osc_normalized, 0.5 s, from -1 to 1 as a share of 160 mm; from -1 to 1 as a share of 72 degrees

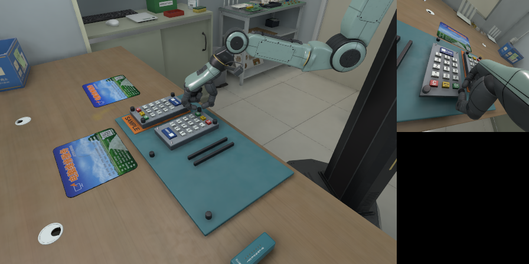R 597 -35 40, 0 0 -100, 100 4 0, 4, tips 22 39 129, 24 73 131, 8 52 89, -13 49 80. Base. Camera 656 705 522, -6 -78 -62, -100 9 -2

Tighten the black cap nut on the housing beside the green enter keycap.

[0.017, 0.006, -0.003, -0.001, -0.008, 0.466, 0.92, 0.000, 0.000, 0.000, 0.000, 0.000, 0.000, 0.000, 0.000, 0.000, 0.000, 0.000, 0.000, 0.000, 0.000, 0.000]
